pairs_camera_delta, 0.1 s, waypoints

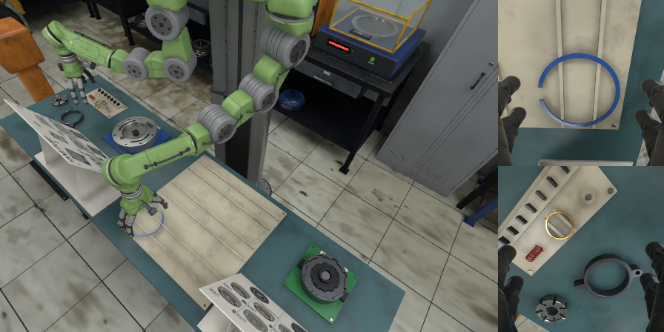R -724 -332 1242, -5 62 78, 12 78 -61, 126, tips 18 -74 147, 18 74 147, -18 74 147, -18 -74 147. L -345 168 935, -5 62 78, -64 58 -50, 123, tips 18 69 147, 18 -70 147, -18 -69 147, -18 69 147. Base. Camera 917, 5 -62 -78

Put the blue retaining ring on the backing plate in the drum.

R: position x=-1 y=+0 z=+1 rotation rx=+0.0 ry=+0.0 rz=+0.0 index index_x=+0 index_y=+0 index_z=+0 middle middle_x=+0 middle_y=+0 middle_z=+0 ring ring_x=+0 ring_y=+0 ring_z=+0 | L: position x=-12 y=+14 z=+38 rotation rx=+0.0 ry=+0.1 rz=+0.0 grip=-1 thumb thumb_x=+0 thumb_y=+0 thumb_z=+0 middle middle_x=+0 middle_y=+0 middle_z=+0 ring ring_x=+0 ring_y=+0 ring_z=+0 | base forward=+0 left=+0 turn_left=+0.0
